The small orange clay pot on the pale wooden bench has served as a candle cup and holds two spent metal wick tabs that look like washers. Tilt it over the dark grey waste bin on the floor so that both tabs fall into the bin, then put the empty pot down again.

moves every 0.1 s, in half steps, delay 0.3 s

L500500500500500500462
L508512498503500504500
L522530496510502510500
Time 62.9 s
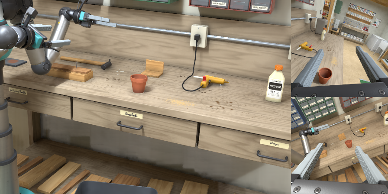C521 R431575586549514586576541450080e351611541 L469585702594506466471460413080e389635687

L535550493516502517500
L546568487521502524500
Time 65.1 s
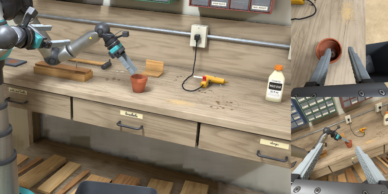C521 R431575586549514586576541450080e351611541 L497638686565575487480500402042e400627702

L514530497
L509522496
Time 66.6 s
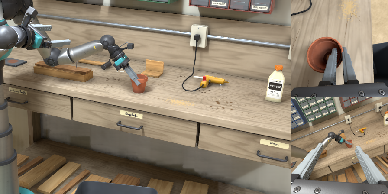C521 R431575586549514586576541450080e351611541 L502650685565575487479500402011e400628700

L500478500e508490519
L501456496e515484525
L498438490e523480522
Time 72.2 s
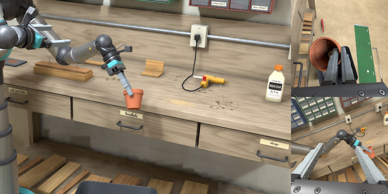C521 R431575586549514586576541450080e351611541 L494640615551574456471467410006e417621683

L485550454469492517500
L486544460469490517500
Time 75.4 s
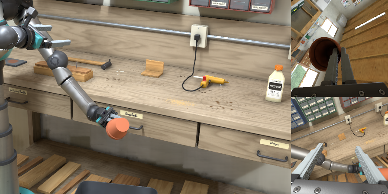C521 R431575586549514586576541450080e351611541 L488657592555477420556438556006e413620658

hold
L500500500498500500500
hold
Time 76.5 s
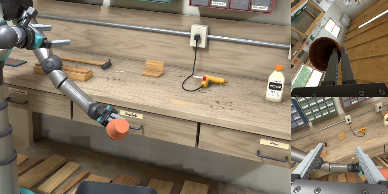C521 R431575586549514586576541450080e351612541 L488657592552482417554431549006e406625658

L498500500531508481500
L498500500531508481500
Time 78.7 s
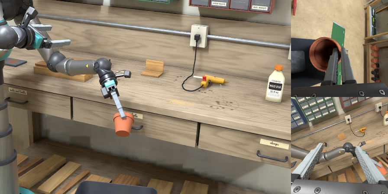C521 R431575586549514586576541450080e351612541 L488654597541564435487434426006e410626675

L518454558532512487500
L519452563534512489500e533468520
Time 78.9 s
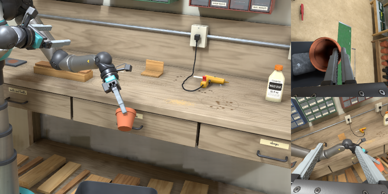C521 R431575586549514586576541450080e351612541 L489650601541570442480444419006e413624677

L520452569534512489500
L521456575534512489500
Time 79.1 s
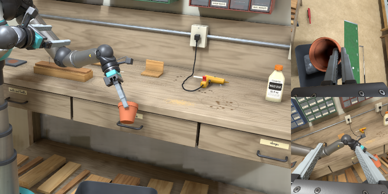C521 R431575586549514586576541450080e351612541 L491646606542575449474456414006e417621679

L523460583535512491500
L525464593533508491500
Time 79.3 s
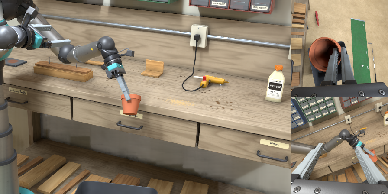C521 R431575586549514586576541450080e351611541 L493640613544579457469469410006e421618682

L525470601531504494500
L524482607528500496500
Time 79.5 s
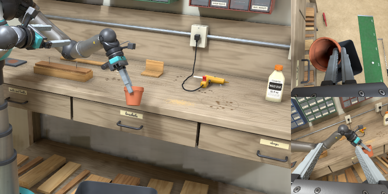C521 R431575586549514586576541450080e351611541 L495635621545582466464482409006e424614685

L524494609524496497500e499484547
L520504610516492501500
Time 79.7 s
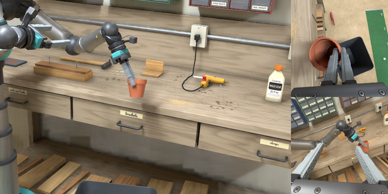C521 R431575586549514586576541450080e351611541 L498631631547585475461495408006e427610690

L516512611513490505500
L508520611511488506500
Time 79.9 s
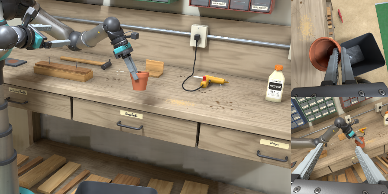C521 R431575586549514586576541450080e351611541 L500629643548586484460505408006e428606695

L501528606509490506500
L494538589507492505500
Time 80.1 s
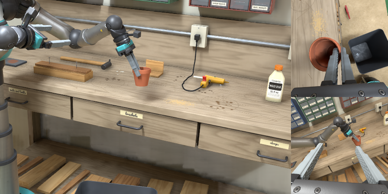C521 R431575586549514586576541450080e351612541 L502629655548587491463511408006e427605701

L490546571502492502500
L490552549
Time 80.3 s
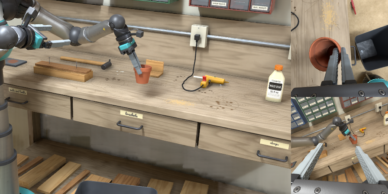C521 R431575586549514586576541450080e351612541 L503631667546589497467514407006e425604707

L492550530502498500500e475518515
L495544513
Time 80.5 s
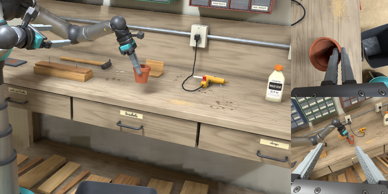C521 R431575586549514586576541450080e351612541 L502635677544590500469516406006e422603712

L497534505
L498522502
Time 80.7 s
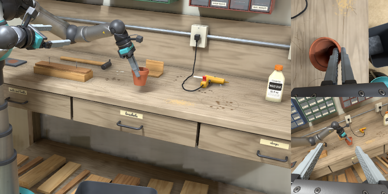C521 R431575586549514586576541450080e351612541 L501641683544590501471516406006e419604716

L500514500
L500508500
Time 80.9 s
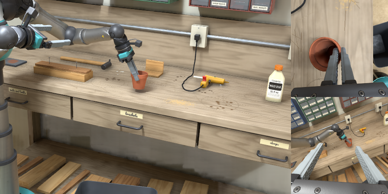C521 R431575586549514586576541450080e351612541 L500646685544590502471516406006e417607717

hold
hold
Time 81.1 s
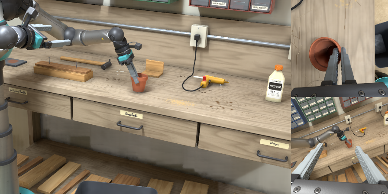C521 R431575586549514586576541450080e351612541 L500649685544590502471517406006e416607717

L500500500498500500540
L500500500498500500540
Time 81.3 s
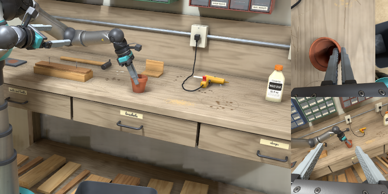C521 R431575586549514586576541450080e351612541 L500650685544590502471517406006e416608717

L500500500500500500540
L500500500500500500532
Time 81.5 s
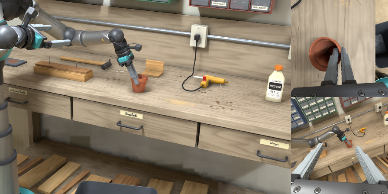C521 R431575586549514586576541450080e351612541 L500650685544590502471517406006e416608717

hold
hold
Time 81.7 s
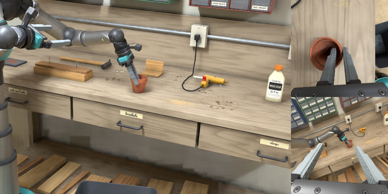C521 R431575586549514586576541450080e351612541 L500650685544590501471516406020e416607717

hold
hold
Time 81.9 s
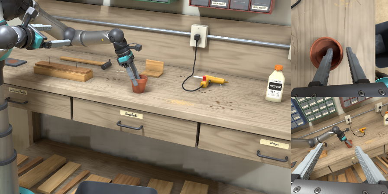C521 R431575586549514586576541450080e351612541 L500650685544590502471516406038e416607717

L498494500
L496474499497496496500
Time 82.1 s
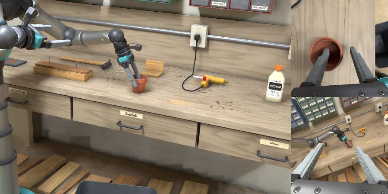C521 R431575586549514586576541450080e351612541 L500650685544590501471516406052e416607717

L491452498492492491500
L482434493489490488500
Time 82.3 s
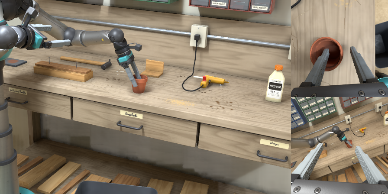C521 R431575586549514586576541450080e351612541 L500650685544590501471516406052e416607717

L474426485487488486500
L463434471487488486500
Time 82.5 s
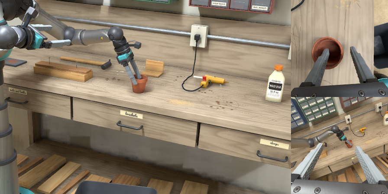C521 R431575586549514586576541450080e351612541 L500646685546589501473515405052e416607717

L455446458487488486500
L447460450487486486500e482522493
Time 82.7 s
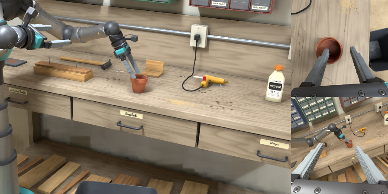C521 R431575586549514586576541450080e351612541 L497638684551586499478512403052e414606720

L447472448487488488500e485528485
L456482454490490490500
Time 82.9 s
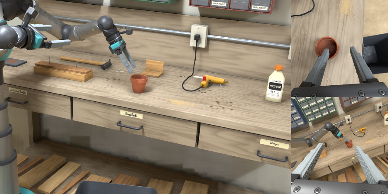C521 R431575586549514586576541450080e351612541 L493631680555583497483508402052e412605722

L469490466492492491500
L484496481
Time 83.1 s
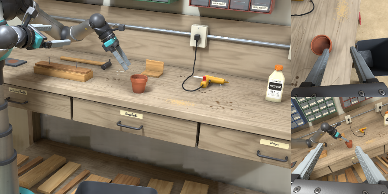C521 R431575586549514586576541450080e351611541 L487627674560580496488504401052e410608722

hold
L500500500
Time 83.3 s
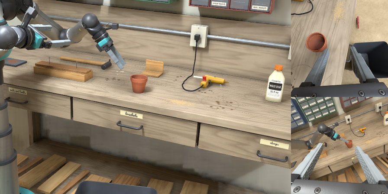C521 R431575586549514586576541450080e351611541 L483626669563577495491501400052e409610720

hold
hold
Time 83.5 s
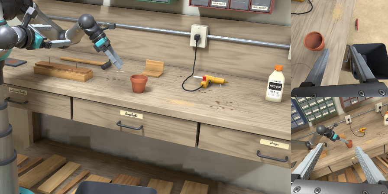C521 R431575586549514586576541450080e351611541 L481625668564576495492500400052e408612720

hold
hold
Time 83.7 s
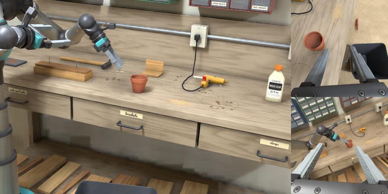C521 R431575586549514586576541450080e351611541 L481625668564577495492500400052e409612719

hold
hold
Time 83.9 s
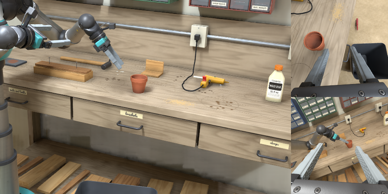C521 R431575586549514586576541450080e351611541 L481625668564577495492500400052e409612719

hold
hold
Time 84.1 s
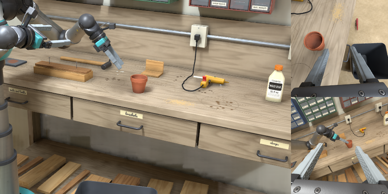C521 R431575586549514586576541450080e351611541 L481625668564577495492500400052e409612719

hold
hold
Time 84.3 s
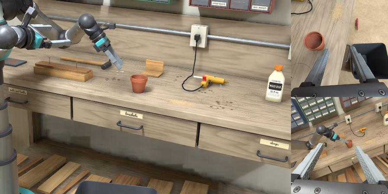C521 R431575586549514586576541450080e351611541 L481625668564577495492500400052e409612719

done
